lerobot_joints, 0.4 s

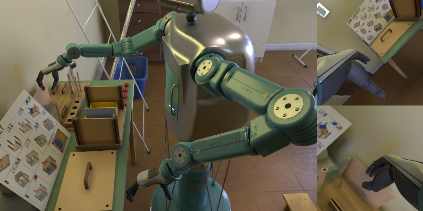R joints 50 39 -31 71 52 -46 7, 673 -339 915, 25 17 -95, 96 7 26, 26, tips 15 26 125, 24 67 126, 6 67 125. L joints 49 110 -86 140 26 -23 56, 293 379 894, 0 1 -100, -97 26 0, 96, tips 15 12 123, 21 -106 124, 4 -106 125. Torso joints 311. Base. Camera 376 895 1597, -17 -80 -57, -98 21 -1
{"right_j1.pos": 50.1, "right_j2.pos": 39.1, "right_j3.pos": -30.8, "right_j4.pos": 70.9, "right_j5.pos": 52.1, "right_j6.pos": -45.6, "right_j7.pos": 6.5, "right_grip.pos": 27, "right_thumb_x.pos": 14.6, "right_thumb_y.pos": 26.0, "right_thumb_z.pos": 124.9, "right_index_x.pos": 23.9, "right_index_y.pos": 67.2, "right_index_z.pos": 125.6, "right_middle_x.pos": 6.3, "right_middle_y.pos": 67.4, "right_middle_z.pos": 125.4, "left_j1.pos": 49.4, "left_j2.pos": 110.0, "left_j3.pos": -85.9, "left_j4.pos": 139.9, "left_j5.pos": 26.3, "left_j6.pos": -23.1, "left_j7.pos": 56.2, "left_grip.pos": 100, "left_thumb_x.pos": 15.1, "left_thumb_y.pos": 12.0, "left_thumb_z.pos": 123.1, "left_index_x.pos": 21.2, "left_index_y.pos": -105.7, "left_index_z.pos": 124.2, "left_middle_x.pos": 4.1, "left_middle_y.pos": -106.2, "left_middle_z.pos": 125.3, "t1.pos": 311.2, "forward.pos": 0.0, "left.pos": 0.0, "turn_left.pos": 0.0}

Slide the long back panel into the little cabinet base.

{"right_j1.pos": 57.7, "right_j2.pos": 30.7, "right_j3.pos": -30.7, "right_j4.pos": 54.4, "right_j5.pos": 39.5, "right_j6.pos": -42.3, "right_j7.pos": 15.7, "right_grip.pos": 27, "right_thumb_x.pos": 14.7, "right_thumb_y.pos": 26.0, "right_thumb_z.pos": 125.0, "right_index_x.pos": 23.9, "right_index_y.pos": 66.7, "right_index_z.pos": 125.6, "right_middle_x.pos": 6.3, "right_middle_y.pos": 67.5, "right_middle_z.pos": 125.4, "left_j1.pos": 49.5, "left_j2.pos": 110.1, "left_j3.pos": -85.9, "left_j4.pos": 140.0, "left_j5.pos": 26.2, "left_j6.pos": -23.0, "left_j7.pos": 56.3, "left_grip.pos": 100, "left_thumb_x.pos": 15.1, "left_thumb_y.pos": 12.0, "left_thumb_z.pos": 123.1, "left_index_x.pos": 21.2, "left_index_y.pos": -105.7, "left_index_z.pos": 124.2, "left_middle_x.pos": 4.1, "left_middle_y.pos": -106.2, "left_middle_z.pos": 125.3, "t1.pos": 311.2, "forward.pos": 0.0, "left.pos": 0.0, "turn_left.pos": 0.0}
